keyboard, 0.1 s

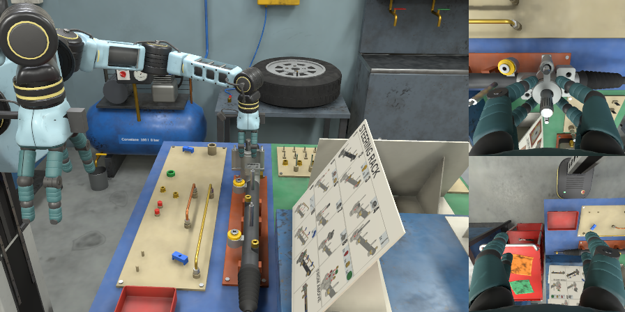R -252 346 548, 0 100 0, 6 0 100, 112, tips 19 -66 131, 19 66 131, -19 66 131, -19 -66 131. L 41 627 1202, 0 100 0, 6 0 100, 25, tips 19 20 130, 19 -21 130, -19 -21 130, -19 22 130. Base. Camera 757, 0 47 88, 100 0 0

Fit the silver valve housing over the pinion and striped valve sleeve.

L> a3 r15 s2 e2 z5
